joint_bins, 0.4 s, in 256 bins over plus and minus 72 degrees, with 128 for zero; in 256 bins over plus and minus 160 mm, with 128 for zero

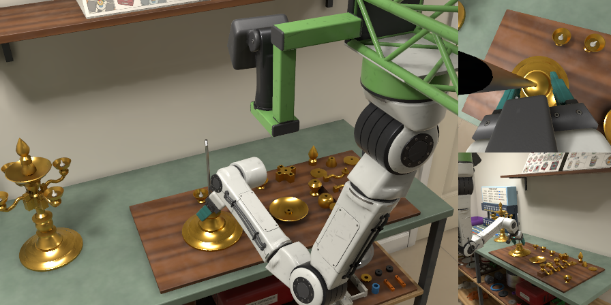R joints -92 16 73 108 -6 -75 -16, 808 204 94, 53 30 -79, 50 -87 0, 64. Torso joints 597. Base. Camera -322 543 1035, 79 -28 -54, -36 -93 -4

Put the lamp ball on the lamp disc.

126 143 142 127 122 129 112 173 128 128 128 128
